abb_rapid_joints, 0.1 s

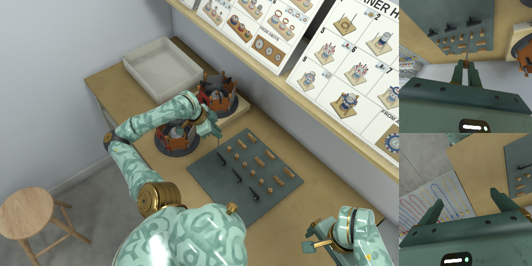R joints 133 28 -94 105 -96 116 -142, 402 -89 323, 0 0 -100, 0 100 0, 110. L joints 147 110 -110 129 126 -105 36, 375 433 239, 52 -19 -83, 34 94 0, 13. Torso joints 302. Base. Camera 21 -150 1169, 25 53 -81, 90 -45 -1
T_ROB_R: MoveAbsJ [132.9,27.9,-93.6,104.5,-96.0,116.0,-141.7], vmax, fine, tool0;
T_ROB_R: g_MoveTo 110.0;
T_ROB_L: MoveAbsJ [147.5,110.1,-109.7,129.2,126.5,-104.8,36.2], vmax, fine, tool0;
T_ROB_L: g_MoveTo 12.7;
Set_torso [302.3];
Set_base [0.0,0.0,0.0];

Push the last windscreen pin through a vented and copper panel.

T_ROB_R: MoveAbsJ [132.8,27.9,-93.7,104.6,-96.1,115.9,-141.6], vmax, fine, tool0;
T_ROB_L: MoveAbsJ [147.1,115.3,-103.4,124.0,133.5,-114.5,31.5], vmax, fine, tool0;
T_ROB_L: g_MoveTo 0.5;
Set_torso [303.4];
Set_base [0.1,-0.1,0.0];
